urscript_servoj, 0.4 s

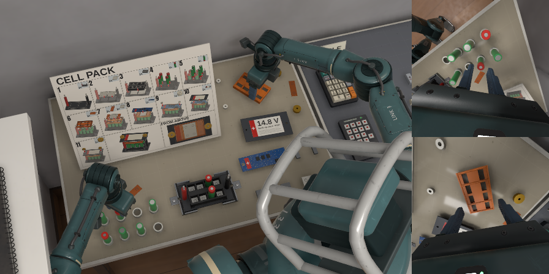R joints 79 24 -104 52 -86 70 1, 591 -220 840, 0 0 -100, 46 -89 0, 78. L joints 65 66 -80 108 77 -81 -14, 410 320 892, -1 0 -100, 84 55 -1, 30. Torso joints 435. Base. Camera -48 318 2144, 38 -21 -90, -46 -89 2
servoj([1.3857, 0.4167, -1.8173, 0.9068, -1.5059, 1.2182, 0.0260]) # right
rq_move(74) # right
servoj([1.1352, 1.1578, -1.3998, 1.8923, 1.3417, -1.4153, -0.2514]) # left
rq_move(185) # left
set_torso([0.435])
set_base([0.000, 0.000, 0.0000])

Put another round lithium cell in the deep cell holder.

servoj([1.0883, 1.1302, -1.4183, 1.8465, 1.3029, -1.3604, -0.2604]) # left
set_base([0.000, 0.000, -0.0002])
